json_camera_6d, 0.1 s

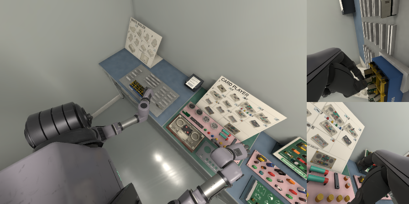R 488 284 674, 39 37 84, 89 -40 -24, 96, tips 15 -12 123, 26 105 124, 5 106 125, -16 106 122, -40 102 103. L -70 -87 885, -50 -46 73, -82 52 -23, 0, tips 22 -39 124, 21 -54 125, 5 -36 72, -11 -33 67, -26 -32 63. Base. Camera 869, 0 -43 -90
{"right": {"position": [0.488, 0.284, 0.674], "rotation": [-0.248, -0.841, 0.481, 0.886, -0.397, -0.238], "gripper": 0.096, "thumb": [0.015, -0.012, 0.123], "index": [0.026, 0.105, 0.124], "middle": [0.005, 0.106, 0.125], "ring": [-0.016, 0.106, 0.122], "little": [-0.040, 0.102, 0.103]}, "left": {"position": [-0.070, -0.087, 0.885], "rotation": [0.272, 0.721, 0.638, -0.823, 0.518, -0.235], "gripper": 0.000, "thumb": [0.022, -0.039, 0.124], "index": [0.021, -0.054, 0.125], "middle": [0.005, -0.036, 0.072], "ring": [-0.011, -0.033, 0.067], "little": [-0.026, -0.032, 0.063]}, "base": [0.000, 0.000, 0.000]}

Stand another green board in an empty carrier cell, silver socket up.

{"right": {"position": [0.489, 0.284, 0.674], "rotation": [-0.248, -0.841, 0.481, 0.886, -0.397, -0.238], "gripper": 0.096, "thumb": [0.015, -0.012, 0.123], "index": [0.026, 0.105, 0.124], "middle": [0.005, 0.106, 0.125], "ring": [-0.016, 0.106, 0.122], "little": [-0.040, 0.102, 0.103]}, "left": {"position": [-0.070, -0.081, 0.897], "rotation": [0.272, 0.722, 0.636, -0.824, 0.516, -0.234], "gripper": 0.001, "thumb": [0.023, -0.045, 0.122], "index": [0.021, -0.048, 0.123], "middle": [0.005, -0.036, 0.073], "ring": [-0.011, -0.032, 0.067], "little": [-0.025, -0.032, 0.062]}, "base": [0.000, 0.000, 0.000]}
